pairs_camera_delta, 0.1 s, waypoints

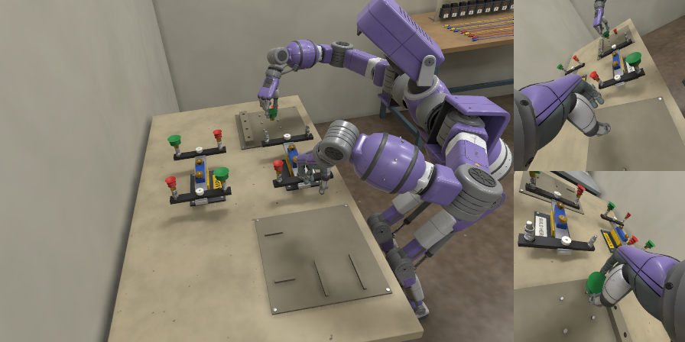R 59 -240 1479, 9 79 60, -53 55 -64, 25, tips 15 19 124, 15 73 125, 7 45 63, -10 43 56. L 157 35 975, 9 80 60, 50 48 -72, 42, tips 15 -18 124, 24 -75 126, 6 -75 125, -10 -40 66. Base. Camera 825, -9 -79 -60

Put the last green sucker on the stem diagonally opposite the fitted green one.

R: position x=-12 y=+15 z=-51 rotation rx=-0.1 ry=-0.1 rz=+0.1 grip=-15 thumb thumb_x=+1 thumb_y=+17 thumb_z=-3 index index_x=+2 index_y=-18 index_z=-4 middle middle_x=+0 middle_y=-1 middle_z=+1 ring ring_x=+0 ring_y=+0 ring_z=+0 | L: position x=-1 y=+1 z=+1 grip=-1 thumb thumb_x=+0 thumb_y=+0 thumb_z=+0 index index_x=+0 index_y=-1 index_z=+0 middle middle_x=+0 middle_y=+0 middle_z=+0 ring ring_x=+0 ring_y=+0 ring_z=+0 | base forward=+0 left=+0 turn_left=+0.0
